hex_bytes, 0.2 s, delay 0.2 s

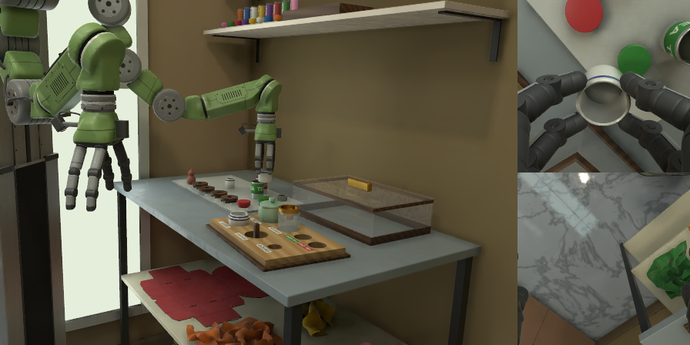R -280 220 880, 0 100 0, 16 0 99, 126, tips 18 -74 147, 18 74 147, -18 74 147, -18 -74 147. L 30 298 1576, 1 100 1, 13 -1 99, 24, tips 19 19 146, 18 -21 146, -18 -20 146, -18 20 146. Base. Camera 429, 1 19 98, 100 -3 0

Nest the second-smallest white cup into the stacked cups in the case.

7FF7FB8028008008000008008008008008008008008008008008008008595BF80F800800800EDA80981981480D7EB81780D7DC81580D81580A800800800
